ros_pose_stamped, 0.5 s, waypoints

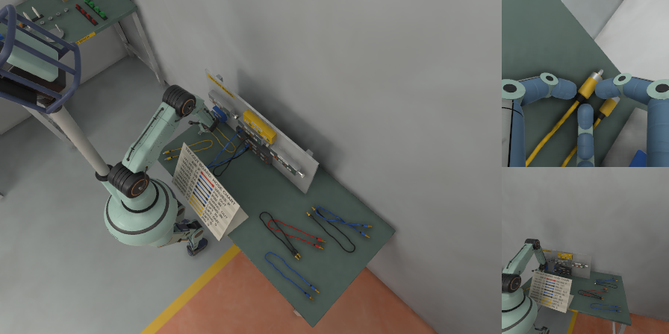R 492 218 769, 14 56 -82, 94 18 29, 23, tips 0 -19 133, 17 10 133, -17 10 133. Base. Camera 20 -705 2278, 28 32 -90, 72 -70 -2
pose: {position: {x: 0.4925, y: 0.2176, z: 0.7688}, orientation: {x: -0.575, y: -0.761, z: -0.279, w: 0.117}}
gripper: {position: 0.0232}
thumb: {thumb_x: 0.0000, thumb_y: -0.0190, thumb_z: 0.1325}
index: {index_x: 0.0171, index_y: 0.0101, index_z: 0.1329}
middle: {middle_x: -0.0170, middle_y: 0.0101, middle_z: 0.1328}
base: {forward: 0.0000, left: 0.0000, turn_left: 0.000}

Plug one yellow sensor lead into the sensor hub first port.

pose: {position: {x: 0.4901, y: 0.2173, z: 0.7681}, orientation: {x: -0.514, y: -0.803, z: -0.269, w: 0.138}}
gripper: {position: 0.0236}
thumb: {thumb_x: 0.0000, thumb_y: -0.0191, thumb_z: 0.1326}
index: {index_x: 0.0173, index_y: 0.0102, index_z: 0.1330}
middle: {middle_x: -0.0177, middle_y: 0.0097, middle_z: 0.1321}
base: {forward: 0.0002, left: 0.0000, turn_left: 0.000}
